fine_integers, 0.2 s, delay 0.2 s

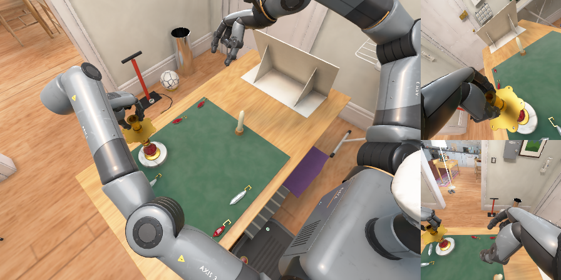R 574 -135 421, 12 47 -88, 93 -37 -8, 33, tips 17 13 123, 27 80 125, 6 44 75, -13 40 67. L 711 138 256, 1 -1 -100, -17 99 -1, 28, tips 16 -19 124, 25 -65 126, 6 -64 125, -13 -42 57. Camera 240 243 762, 39 -37 -84, -72 -70 -3
57356,-13474,42057,-22936,-15233,-5221,3294,1677,1258,12325,2657,8023,12516,560,4381,7457,-1310,4020,6652,71135,13814,25595,-2674,31236,-133,2829,1596,-1930,12363,2507,-6450,12560,560,-6366,12538,-1346,-4182,5665

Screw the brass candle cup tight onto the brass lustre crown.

57329,-13433,42069,-22940,-15233,-5223,3292,1682,1232,12327,2631,8041,12517,560,4389,7434,-1331,4016,6605,71079,13885,25528,-2734,31260,-103,4279,1690,-1692,12367,2599,-7525,12458,560,-7540,12429,-1341,-4010,6394
